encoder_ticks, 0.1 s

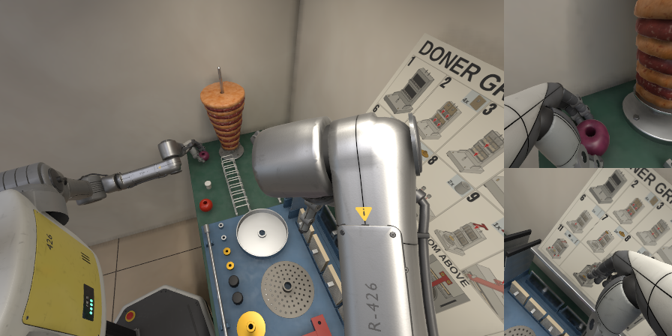R joints 89 59 -43 95 -107 100 -130, 620 -170 511, 0 0 -100, 100 0 0, 104, tips 9 -10 133, 25 112 135, 7 113 135, -11 113 131. L joints -6 40 -2 104 3 -64 98, 544 573 25, 47 -15 -87, -31 -95 0, 52, tips 13 -16 134, 25 -84 136, 7 -85 136, -11 -78 131. Torso joints 688. Base. Camera 400 -318 899, 28 60 -75, 88 -46 -4
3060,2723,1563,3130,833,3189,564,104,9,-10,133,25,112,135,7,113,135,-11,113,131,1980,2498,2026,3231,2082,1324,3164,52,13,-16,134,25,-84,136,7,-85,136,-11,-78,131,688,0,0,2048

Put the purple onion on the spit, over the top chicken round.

3060,2724,1563,3130,834,3189,564,104,9,-10,133,25,112,135,7,113,135,-11,114,131,1980,2506,2034,3253,2094,1302,3160,37,14,-25,133,25,-79,135,7,-81,135,-11,-77,131,688,0,0,2048
